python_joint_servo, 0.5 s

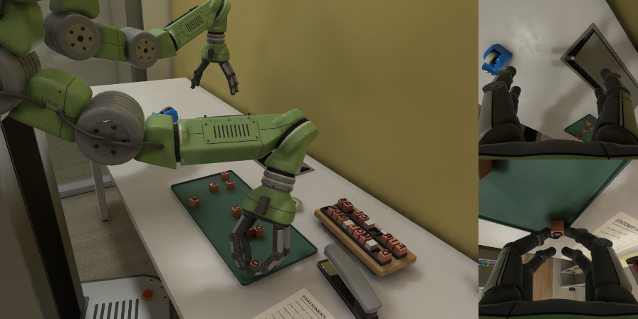R joints 0 -28 75 45 34 -142 93, 380 -285 36, -31 -35 -89, 74 -67 0, 17, tips 18 -17 146, 18 16 146, -18 13 145, -18 -12 145. L joints 34 -22 85 51 117 152 -128, 409 421 162, 0 0 -100, 86 -50 0, 126, tips 18 74 147, 18 -74 147, -18 -74 147, -18 74 147. Torso joints 684. Base. Camera 233 -716 504, 21 85 -48, 98 -21 6
right.servo_j([0.004, -0.482, 1.307, 0.785, 0.590, -2.477, 1.621])
right.gripper.move(0.017)
right.move_thumb(0.018, -0.017, 0.146)
right.move_index(0.018, 0.016, 0.146)
right.move_middle(-0.018, 0.013, 0.145)
right.move_ring(-0.018, -0.012, 0.145)
left.servo_j([0.598, -0.383, 1.491, 0.887, 2.035, 2.651, -2.231])
left.gripper.move(0.126)
left.move_thumb(0.018, 0.074, 0.147)
left.move_index(0.018, -0.074, 0.147)
left.move_middle(-0.018, -0.074, 0.147)
left.move_ring(-0.018, 0.074, 0.147)
torso.move(0.684)
base.move(0.000, 0.000, 0.000)

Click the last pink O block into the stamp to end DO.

right.servo_j([0.004, -0.518, 1.391, 0.772, 0.634, -2.543, 1.653])
right.gripper.move(0.001)
right.move_thumb(0.018, -0.011, 0.144)
right.move_index(0.018, 0.007, 0.143)
right.move_middle(-0.018, 0.007, 0.143)
right.move_ring(-0.018, -0.006, 0.143)
